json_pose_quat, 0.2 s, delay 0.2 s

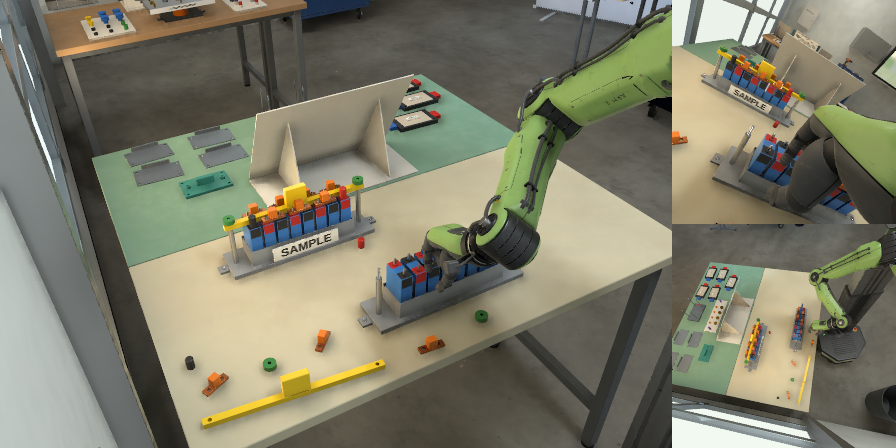R 194 -461 172, -1 -20 -98, -42 -89 18, 16, tips 15 25 125, 15 69 126, 7 43 74, -10 40 66. Base. Camera 853 -18 879, -55 -58 -60, -70 72 -4
{"arm": {"position": [0.194, -0.461, 0.172], "rotation": [0.098, 0.972, -0.213, 0.018], "gripper": 0.016, "thumb": [0.015, 0.025, 0.125], "index": [0.015, 0.069, 0.126], "middle": [0.007, 0.043, 0.074], "ring": [-0.010, 0.040, 0.066]}, "base": [0.000, 0.000, 0.000]}

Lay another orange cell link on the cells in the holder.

{"arm": {"position": [0.193, -0.461, 0.171], "rotation": [0.099, 0.972, -0.212, 0.018], "gripper": 0.017, "index": [0.015, 0.068, 0.126], "middle": [0.006, 0.044, 0.074]}, "base": [-0.014, 0.000, 0.059]}
